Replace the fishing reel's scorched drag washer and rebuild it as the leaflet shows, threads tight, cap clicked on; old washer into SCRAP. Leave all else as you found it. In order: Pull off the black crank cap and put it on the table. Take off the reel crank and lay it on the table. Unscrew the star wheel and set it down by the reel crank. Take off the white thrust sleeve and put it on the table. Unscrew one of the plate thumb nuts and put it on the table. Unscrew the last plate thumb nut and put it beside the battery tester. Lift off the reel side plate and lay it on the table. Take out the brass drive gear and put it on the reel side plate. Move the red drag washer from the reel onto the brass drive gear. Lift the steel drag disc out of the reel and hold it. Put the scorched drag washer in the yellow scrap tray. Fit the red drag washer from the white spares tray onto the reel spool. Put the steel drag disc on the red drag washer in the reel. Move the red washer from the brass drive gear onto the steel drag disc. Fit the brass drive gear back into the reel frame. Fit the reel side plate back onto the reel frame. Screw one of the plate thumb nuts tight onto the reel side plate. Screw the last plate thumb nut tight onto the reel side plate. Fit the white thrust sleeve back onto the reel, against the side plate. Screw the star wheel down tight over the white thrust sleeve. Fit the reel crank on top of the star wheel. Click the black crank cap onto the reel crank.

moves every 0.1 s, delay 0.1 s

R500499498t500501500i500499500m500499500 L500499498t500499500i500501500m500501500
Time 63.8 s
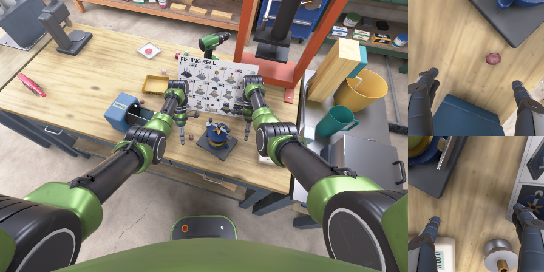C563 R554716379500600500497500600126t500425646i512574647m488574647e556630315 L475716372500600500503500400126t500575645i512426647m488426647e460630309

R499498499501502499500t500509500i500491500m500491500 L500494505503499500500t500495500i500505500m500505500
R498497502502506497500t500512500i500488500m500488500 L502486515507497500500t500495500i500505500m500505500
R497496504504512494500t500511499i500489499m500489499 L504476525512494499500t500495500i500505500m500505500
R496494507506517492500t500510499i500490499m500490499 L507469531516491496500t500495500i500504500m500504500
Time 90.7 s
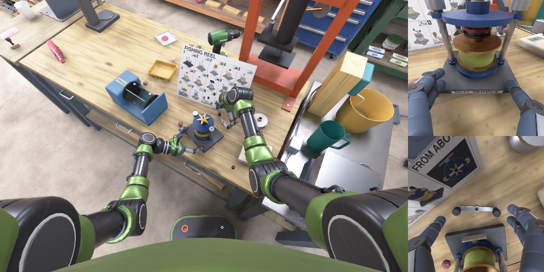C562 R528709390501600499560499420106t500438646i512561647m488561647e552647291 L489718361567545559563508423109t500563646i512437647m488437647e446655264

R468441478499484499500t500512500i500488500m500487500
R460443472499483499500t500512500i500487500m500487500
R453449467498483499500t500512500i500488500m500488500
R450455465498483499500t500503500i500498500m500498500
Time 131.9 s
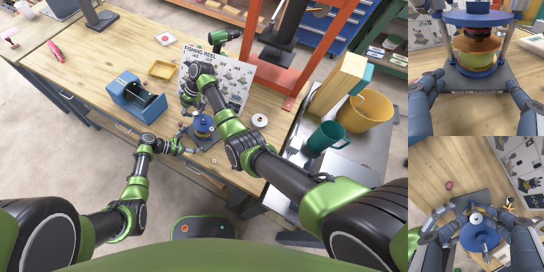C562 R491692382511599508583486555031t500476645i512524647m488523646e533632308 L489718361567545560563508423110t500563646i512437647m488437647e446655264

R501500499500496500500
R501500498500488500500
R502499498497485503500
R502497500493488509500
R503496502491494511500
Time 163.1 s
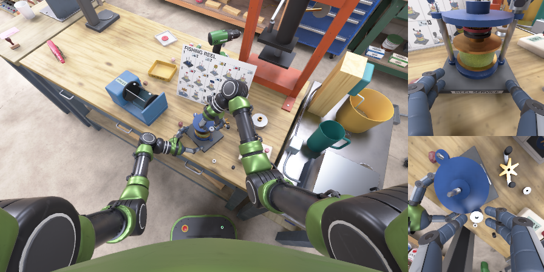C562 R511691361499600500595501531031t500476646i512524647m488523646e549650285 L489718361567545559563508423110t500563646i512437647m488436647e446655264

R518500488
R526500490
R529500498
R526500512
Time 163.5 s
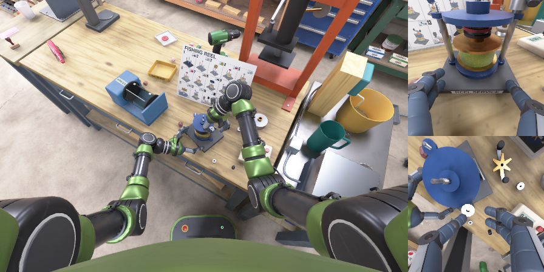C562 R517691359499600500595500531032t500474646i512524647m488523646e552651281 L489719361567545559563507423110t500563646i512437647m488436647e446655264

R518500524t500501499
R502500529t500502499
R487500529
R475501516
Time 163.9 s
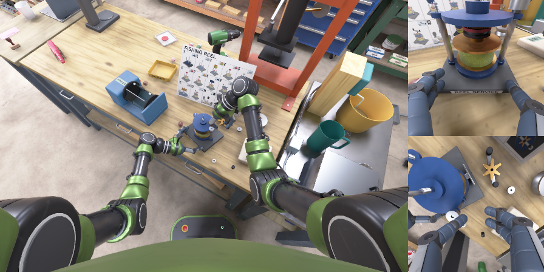C562 R520691366500600500595501531030t500476645i512524647m488523646e551649288 L488719361567545559563507423110t500563646i512437647m488436647e446655264

R471500502t500499500
R475500487
R484500476
R498500472
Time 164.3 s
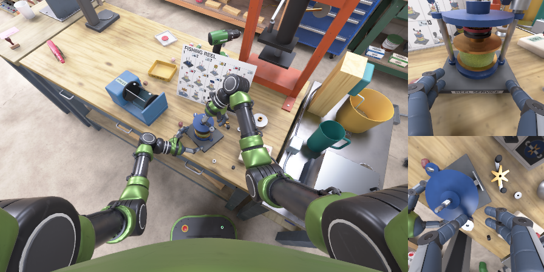C563 R513690365500600500595500531030t500476645i512524647m488523646e549649287 L489718361567545560564508423110t500563646i512437647m488436647e446655264

R512500474t500499501
R523500485
R529500497
R526500512
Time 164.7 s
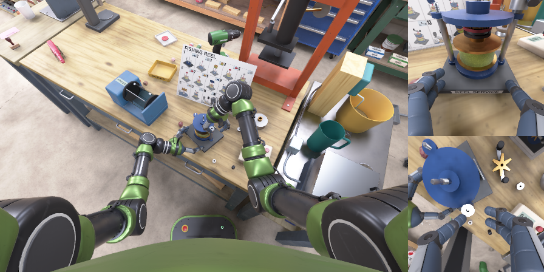C562 R517690359500600500595500531033t500474646i512524647m488523646e552651282 L489719361567545559563507423110t500563646i512437647m488436647e446655264

R518500523t500502500
R502501529
R487501530
R475501517
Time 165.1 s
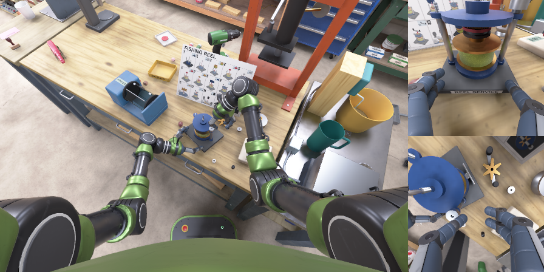C562 R520691366499600500595501531030t500476646i512524647m488523646e551649288 L488719361567545559563507423110t500563646i512437647m488436647e446655264

R471499502
R475499487
R483499476t500498500
R497500472
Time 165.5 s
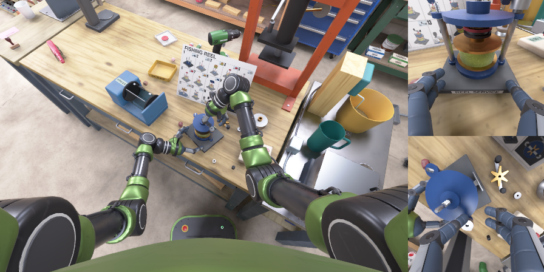C563 R513690366500600500595500531029t500477646i512524647m488523646e549648289 L489718361567545560564508423110t500563646i512437647m488437647e446655263

R511501473
R523501483t500499500
R529501496
R526500512
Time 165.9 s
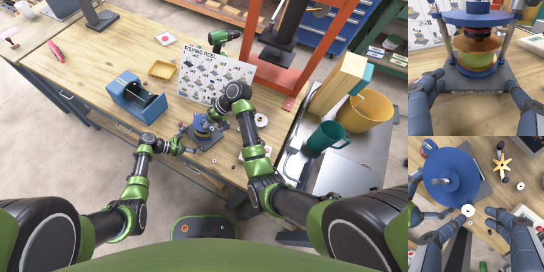C562 R517690359500600500595500531033t500474646i512524647m488523646e552651281 L489718361567545559563507423110t500563646i512437647m488436647e446655264

R518500524t500501499
R503500529t500502499
R487500531
R475501518
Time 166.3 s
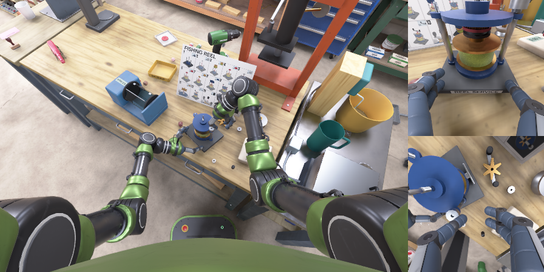C562 R520691366499600500595501531031t500476645i512524647m488523646e551649288 L488719361567545559563507423110t500563646i512437647m488436647e446655264

R471500502
R475499487t500499501
R484499476
R498500472t500499501
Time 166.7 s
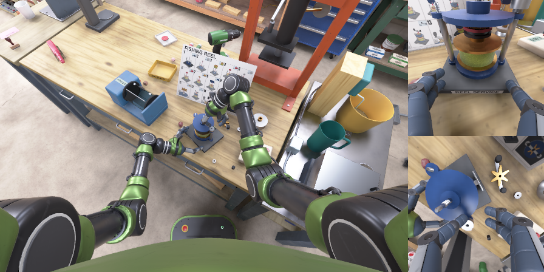C563 R513690365500600500595500531030t500476645i512524647m488523646e550648289 L489718361567545560564508423110t500563646i512437647m488436647e446655263

R511501474
R523501484
R529500497
R526500512
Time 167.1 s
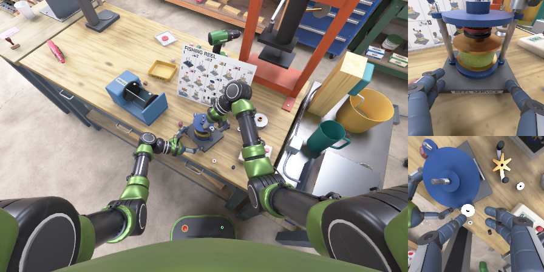C562 R516690359500600500595500531033t500474646i512524647m488523646e551651282 L489718361567545559564507423110t500563646i512437647m488436647e446655264

R518500524
R502500529t500503499
R487500530
R475501517
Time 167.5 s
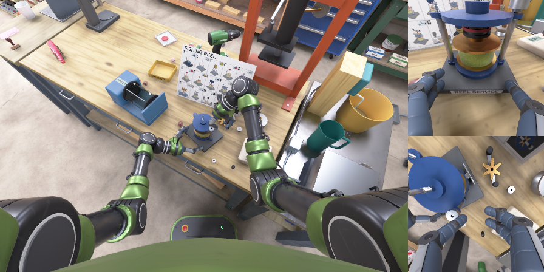C562 R520690366499600500595501531030t500477645i512524647m488523646e551649288 L488719361567545559563507423110t500563646i512437647m488436647e446655264

R471500502t500499500
R475499487
R484499476
R498500472t500498501
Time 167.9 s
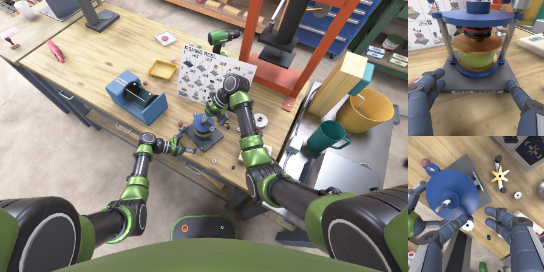C563 R513690364500600500595500531030t500477645i512524647m488523646e549649287 L489718361567545560564508423110t500563646i512437647m488436647e446655264

R512501474
R523501485
R529501497
R526500512
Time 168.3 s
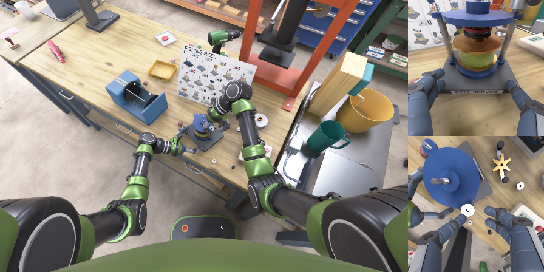C562 R517690359499600500595500531034t500473646i512524647m488523646e552651282 L489719361567545559564507423110t500563646i512437647m488436647e446655264

R518500524
R503500529t500503499
R487500531
R475501518
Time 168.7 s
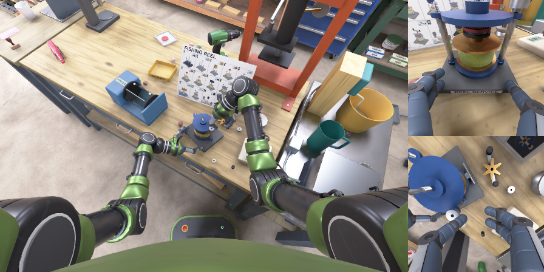C562 R520690366499600500595501531030t500476645i512524647m488523646e551649288 L488719361567545559563507423110t500563646i512437647m488436647e446655264

R471500503
R475500487
R484499476
R498500472t500498501
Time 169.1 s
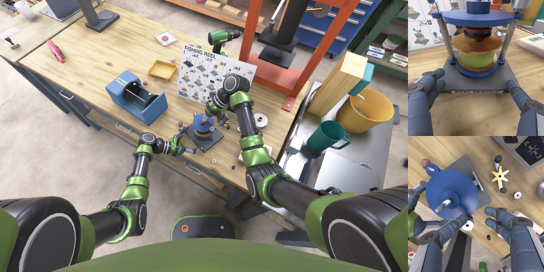C563 R513690365500600500595500531030t500477645i512524647m488523646e549649287 L489718361567545560564508423110t500563646i512437647m488436647e446655263

R511500474
R523501484
R529501496
R526500512
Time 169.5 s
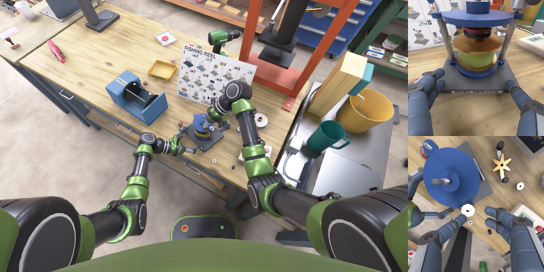C562 R516690359500600500595500531033t500474646i512524647m488523646e551651282 L489718361567545560564507423110t500563646i512437647m488436647e446655264

R519500524
R503500529t500502499
R489500533t500503499
R485501522 Lm500502500
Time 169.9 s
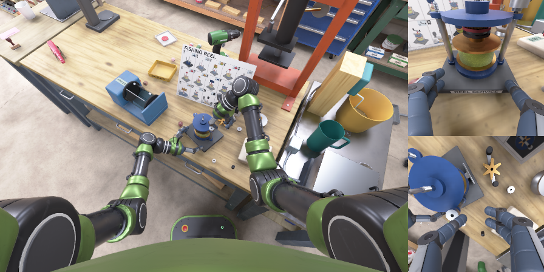C562 R520690366499600500595501531031t500476645i512524647m488523646e551649288 L488719361567545559563507423110t500563646i512437647m488436647e446655264

R489500511
Rt500499500
hold
hold
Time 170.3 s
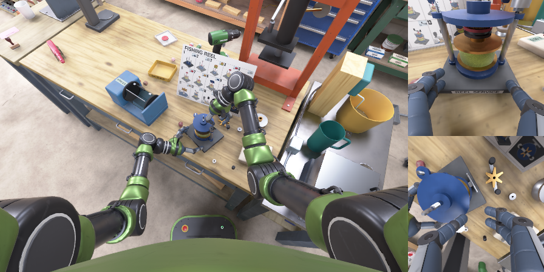C562 R518690369500600500595500531031t500476645i512524647m488523646e551647290 L489718361567545559564507423110t500563646i512437647m488436647e446655264

hold
R490500496
R481500491
R479500482
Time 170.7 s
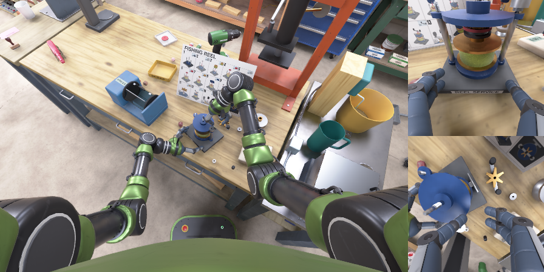C562 R516690368500600500595500531031t500476645i512524647m488523646e550648290 L489719361567545559563507423110t500563646i512437647m488436647e446655264

R485500476
R498500473
R511501475
R523500484t500500501
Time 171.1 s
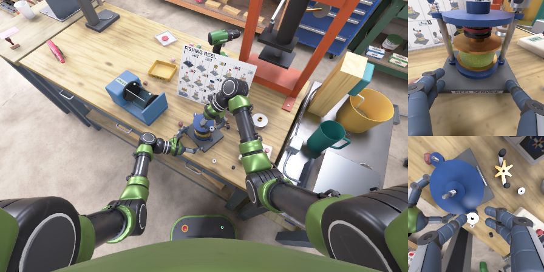C562 R513690360500600500595500531032t500475645i512524647m488523646e550650283 L489719361567545559563507423110t500563646i512437647m488436647e446655264

R529501496
R526500512
R518500524t500502500
R502500529
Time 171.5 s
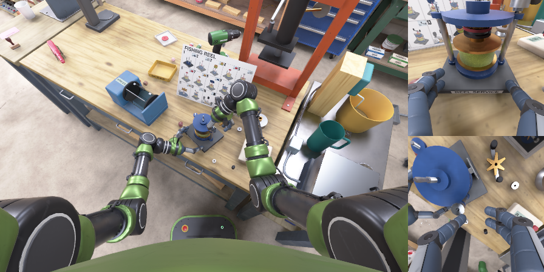C562 R521690361500600499595501531032t500475646i512524647m488523646e552650284 L489719361567545559563507423110t500563646i512437647m488436647e446655265

R487499530
R475500517
R471500502t500499500
R475499486
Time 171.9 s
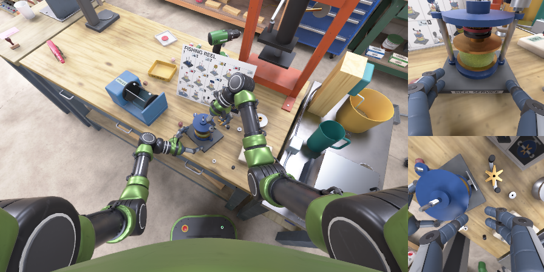C563 R516690367500600500595500531030t500477646i512524647m488523646e550648289 L489719361567545559564507423110t500564646i512437647m488436647e446655263

R484500476
R498500472t500498500
R511501474t500498500
R523501484
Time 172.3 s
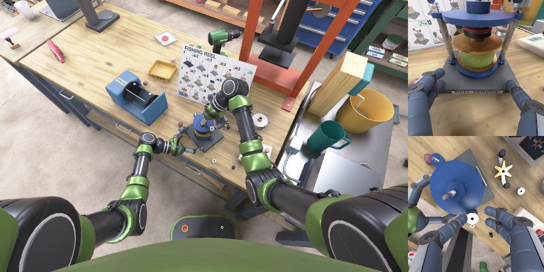C562 R513690360500600500595500531032t500475646i512524647m488523646e550650283 L489719361567545559563507423110t500563646i512437647m488436647e446655264

R529501496
R526500512
R518500523
R503500529t500503499
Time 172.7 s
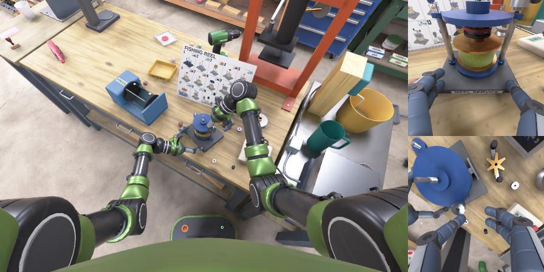C562 R520690360500600499595501531034t500473646i512524647m488523646e552651282 L489719361567545559563507423110t500563646i512437647m488436647e446655265

R487500530t500501500
R475500517
R471500502
R475499486
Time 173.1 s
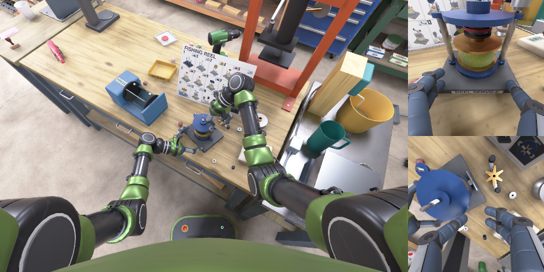C563 R516690367500600500595500531031t500476645i512524647m488523646e550648289 L489719361567545559564507423110t500564646i512437647m488436647e446655263

R483500477500500501500
R490501479498500508500
R494502487496500513500
R497503495497500509500
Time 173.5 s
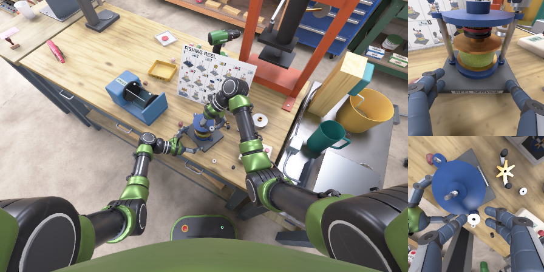C562 R512690362496600499595504531031t500476645i512524647m488523646e550649286 L489719361567545559564507423110t500563646i512437647m488436647e446655264

R497503498500500500500
R497504499503500491500
R497503499504500487500
R498502499
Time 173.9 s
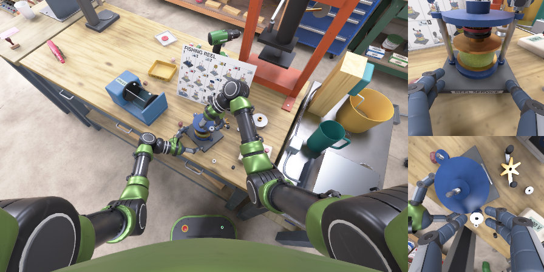C562 R510691361498600499595502531031t500476645i512524647m488523646e549650284 L489719361567545559563507423110t500563646i512437647m488436647e446655264

R499501499502500494500
hold
hold
hold
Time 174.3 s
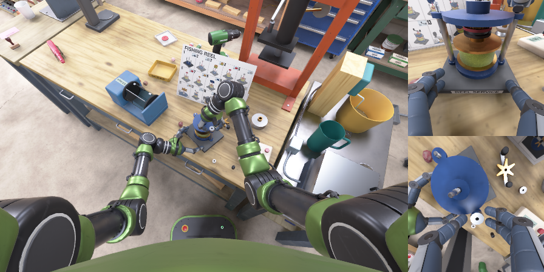C562 R510692361503600501595497531031t500476645i512524647m488523646e549650284 L489719361567545559563507423110t500563646i512437647m488436647e446655264

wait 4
R500501500t500508500i500492500m500492500
Rt500502500i500499500m500499500
Rt500506498i500495499m500496499
R500501500t500505500i500495500m500495500
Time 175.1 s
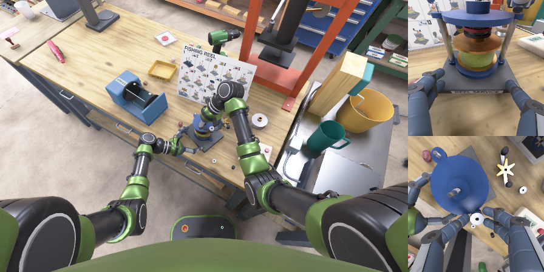C562 R510692361503600501595497531023t500480645i512520646m488520646e549650284 L489719361567545559563507423110t500563646i512437647m488436647e446655264

Rt500504500i500496500m500496500
R500499500t500497501i500496500m500496500
R500493500t500499500i500498500m500499500
R502486500t500506498i500496499m500496499
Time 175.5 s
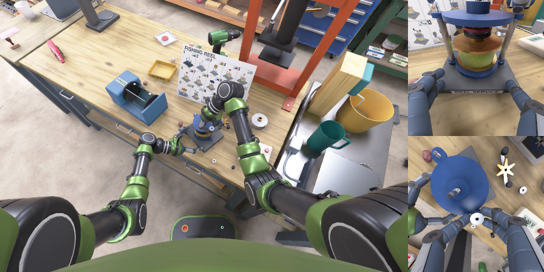C562 R510691361503600501595497531019t500481645i512516646m488517647e549650284 L489719361567545559563507423110t500563646i512437647m488436647e446655264

R508478501500502500500t500513495i500492497m500492497
R518477502500504500500t500515494i500490496m500489496
R536488504500508500500t500508497i500493497m500492497
R553504506499510500500m500492497
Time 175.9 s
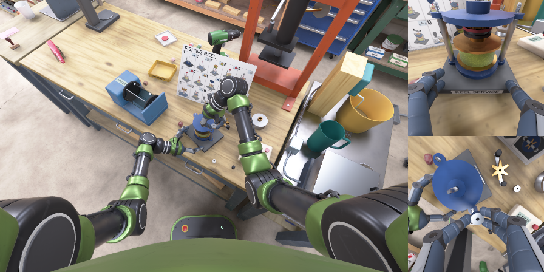C562 R515685362503600501596497527014t500485644i512515646m488517646e550650285 L489719361567545559564507423110t500563646i512437647m488436647e446655264

R564519508499512500500
R569528508500513500500
R569533508500513499500
R569536508500513499500
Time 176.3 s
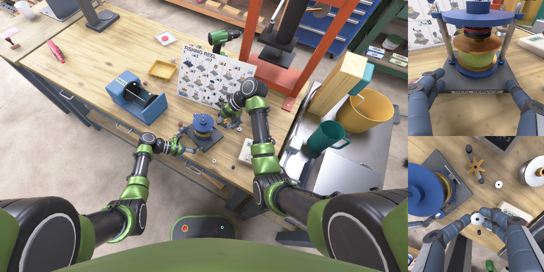C562 R535692364502600500599497514014t500484644i512515646m488517646e556651282 L488719361567545559563507423110t500563646i512437647m488436647e446655264

R568539508500513499500t500508497i500493497m500491497
R566540508500513499500t500510497i500491497m500490497
R564543507500513499500t500511496m500489496
R559545507501513499500t500512495i500490496
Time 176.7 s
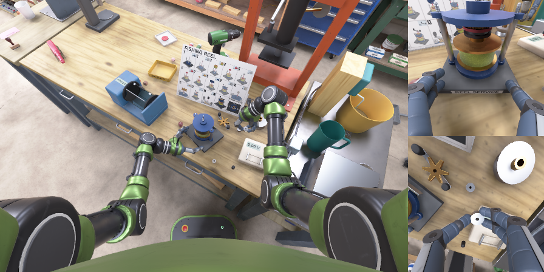C562 R556705367503600499600497500014t500484644i512514646m488516646e562651282 L488719361567545559563507423110t500563646i512437647m488436647e446655264

R546546505501511499500
R531544503501509499500
R517536501
R507526500
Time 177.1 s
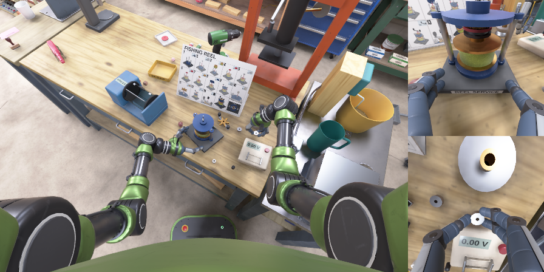C562 R568719369503600499599497490014t500485644i512514646m488516646e565650284 L488719361567545559563507423110t500563646i512437647m488436647e446655264

R502516500500501500500
Rt500507498i500494498m500492497
hold
hold
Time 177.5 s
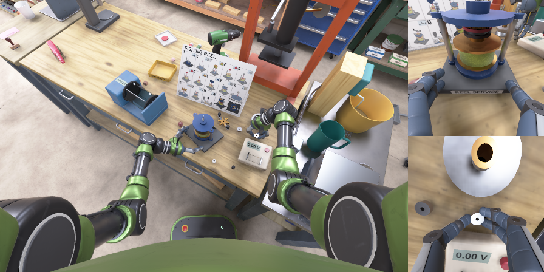C562 R569723369503600499599497489014t500484645i512514646m488516646e566650285 L488719361567545559563507423110t500563646i512437647m488436647e446655264

hold
Rt500506498i500495498m500494498
R499499500t500502499i500498499m500498499
R500498500t500499500i500501500m500501500
R500497500t500498500i500502500m500502500
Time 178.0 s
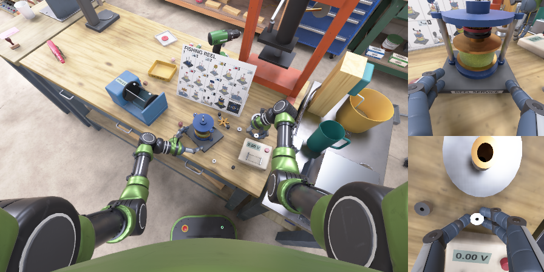C562 R569723369503600499599497489016t500483645i512515646m488517646e566650285 L488719361567545559563507423110t500563646i512437647m488436647e446655264

R500491499t500497500i500503500m500503500
R499482499t500496500i500504500m500504500
R494468500t500490500i500512500m500510500
R487456501t500491500
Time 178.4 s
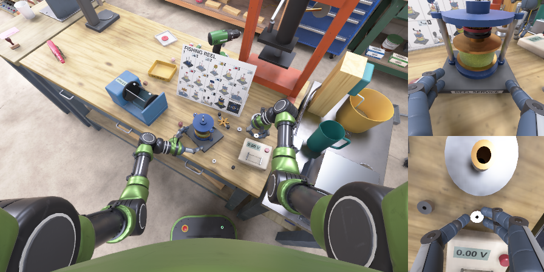C562 R569719369503600499599497489024t500479645i512519646m488521646e565650284 L488719361567545559563507423110t500563646i512437647m488436647e446655264

R474449502t500493500
R462447502
R451450502
R445454502
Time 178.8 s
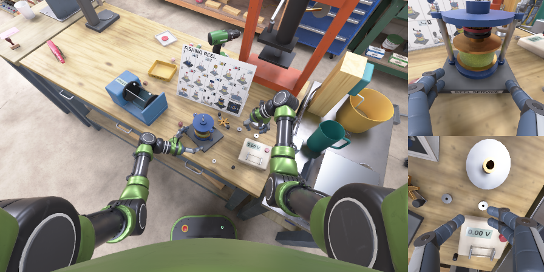C562 R561704369503600500599497489041t500471645i512528646m488528646e562651282 L488719361567545559563507423110t500563646i512437647m488436647e446655264

R440457502m500501500
R438459503
R436461503
R435463503
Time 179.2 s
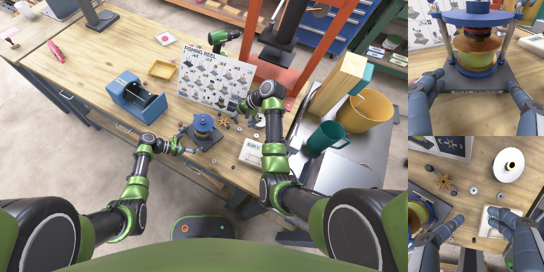C562 R543690370504600499599496489041t500470645i512528646m488529646e557650284 L489719361567545559563507423110t500563646i512437647m488436647e446655264

R434466503
R433469503
R431474503
R431481503
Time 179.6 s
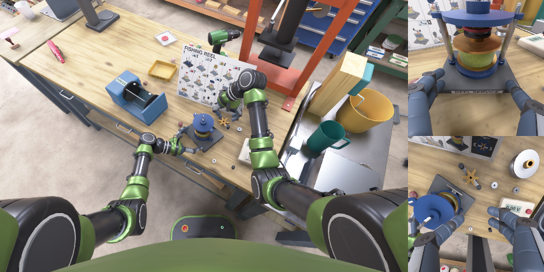C562 R522680371504600499599496489041t500470645i512528646m488529646e551648289 L489719361567545559563507423110t500563646i512437647m488436647e446655264

R439498503
R450514502
R468524501
R483525500
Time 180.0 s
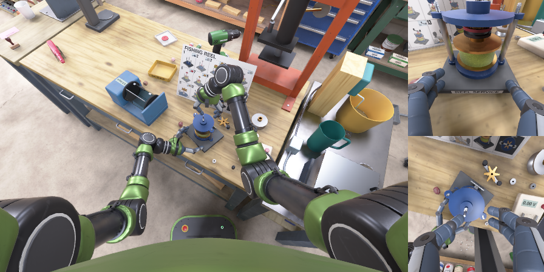C562 R504679372504600499599496489041t500470645i512528646m488529646e545646291 L489719361567545559564507423110t500563646i512437647m488436647e446655264

R494518500
R499511500
hold
hold
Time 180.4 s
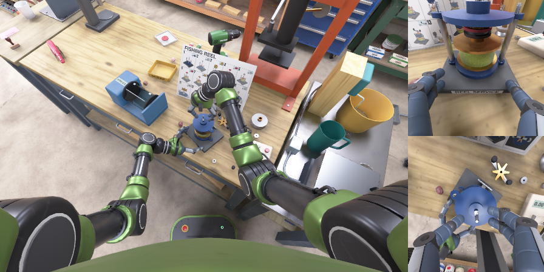C562 R501685372503600499599496489041t500470645i512528646m488529646e544646291 L489719361567545559564507423110t500563646i512437647m488436647e446655264

hold
hold
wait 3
R500510500
R500519499
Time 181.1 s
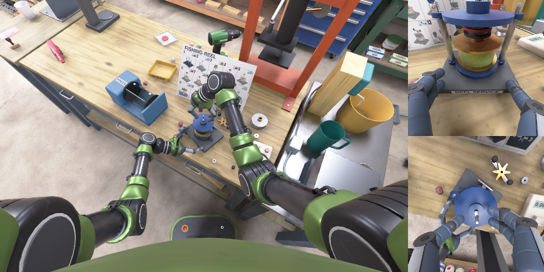C562 R501685372503600499599497489041t500470645i512528646m488529646e544647290 L489719361567545559564507423110t500563646i512437647m488436647e446655264

R500523499
R500520500
R500514500
hold
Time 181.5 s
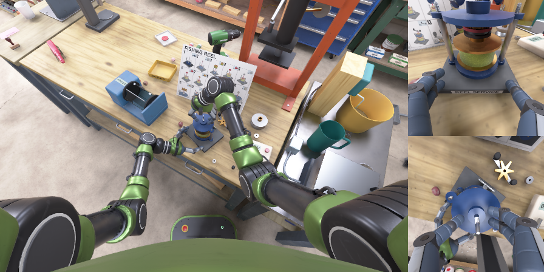C562 R501692372503600499599497489041t500470645i512528646m488529646e545647289 L489719361567545559563507423110t500563646i512437647m488436647e446655264

hold
hold
Rt500499501i500501501
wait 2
R501502500
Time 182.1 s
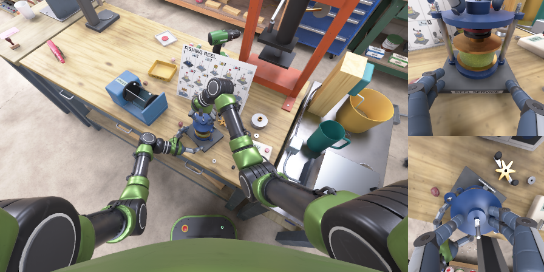C562 R501693372503600500599497489042t500470646i512529647m488529646e545647289 L489719361567545559563507423110t500563646i512437647m488436647e446655264

R501504500
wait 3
R500501499t500509500i500491500m500492500
R500499499t500512500i500488500m500489500
Ri500489500m500489501
